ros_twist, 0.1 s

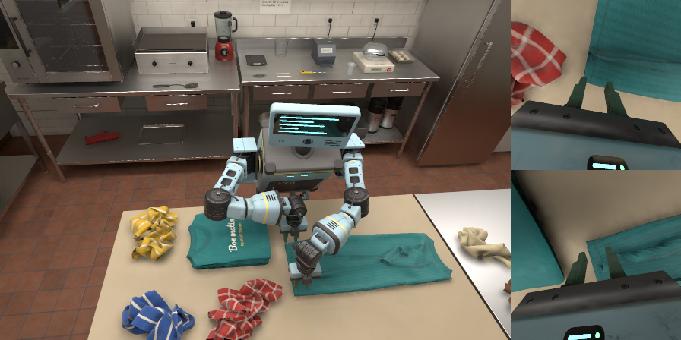R 385 -71 879, 1 -1 -100, -1 100 -1, 34. L 596 -69 879, 0 1 -100, 0 100 1, 34. Base. Camera 1173 -344 2004, -74 10 -67, 11 99 3

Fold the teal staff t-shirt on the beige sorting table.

right_twist: {linear: {x: 0.000, y: 0.016, z: -0.052}, angular: {x: 0.00, y: 0.00, z: 0.00}}
right_gripper: {position: 0.034}
left_twist: {linear: {x: 0.000, y: -0.014, z: -0.043}, angular: {x: 0.00, y: 0.00, z: 0.00}}
left_gripper: {position: 0.034}
cmd_vel: {linear: {x: 0.000, y: 0.000}, angular: {z: 0.00}}
